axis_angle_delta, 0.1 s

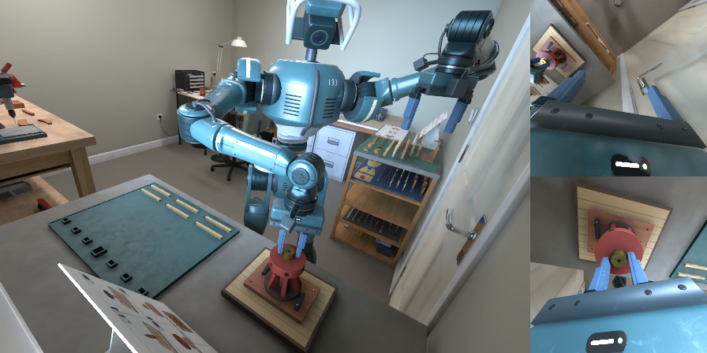R 521 -111 162, 0 -1 -100, -27 -96 1, 32. L 398 220 448, 0 0 -100, 0 100 0, 110. Base. Camera 943 -261 575, -88 15 -46, 11 99 10

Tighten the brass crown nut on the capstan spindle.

right position: 0.0 0.0 0.0; rotation: 0.00 0.00 1.00 30.5
